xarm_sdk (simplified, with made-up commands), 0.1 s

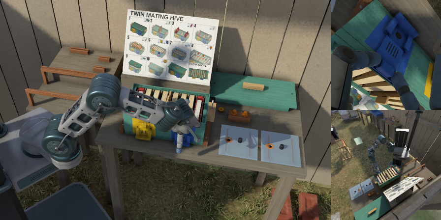R 545 -293 137, 42 37 -83, -66 76 1, 29, tips 0 -23 157, 108 0 151, 0 25 158, -98 0 156. Base. Camera -160 -1023 1223, 45 54 -70, 78 -62 2
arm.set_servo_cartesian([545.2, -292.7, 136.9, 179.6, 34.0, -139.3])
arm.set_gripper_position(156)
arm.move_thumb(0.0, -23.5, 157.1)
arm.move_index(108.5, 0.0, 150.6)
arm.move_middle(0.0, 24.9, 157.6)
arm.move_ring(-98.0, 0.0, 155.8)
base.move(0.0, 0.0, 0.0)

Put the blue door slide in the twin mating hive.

arm.set_servo_cartesian([546.2, -291.8, 129.8, 179.6, 34.0, -139.3])
arm.set_gripper_position(78)
arm.move_thumb(0.0, -9.9, 151.1)
arm.move_index(108.7, 0.0, 150.4)
arm.move_middle(0.0, 2.8, 147.1)
arm.move_ring(-97.9, 0.0, 155.9)
